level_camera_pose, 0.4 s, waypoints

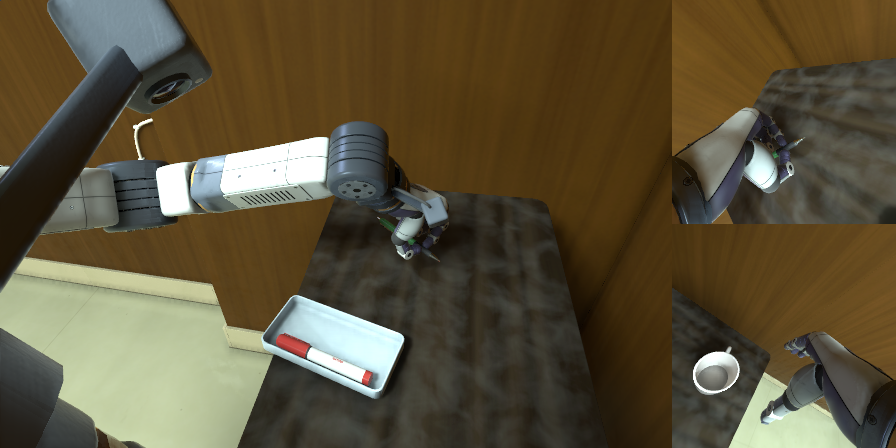R 18 195 -1, 0 100 0, 98 0 -22, 96, tips 15 -12 123, 21 106 124, 4 106 125, -13 107 122, -28 104 102. L 104 444 465, 1 100 0, -78 0 -63, 0, tips 17 -35 106, 19 -55 108, 6 -44 65, -10 -41 58, -22 -41 52. Camera 1313, -4 64 77, 100 6 0
R505549250500600500598500478096t500500500i500500500m500500500r500500500l500500500 L526611366501600500422500437000t500500500i500500500m500500500r500500500l500500500

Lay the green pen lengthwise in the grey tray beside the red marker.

L524610363501600499425500434000t501497499i500503498m500499500r500499499
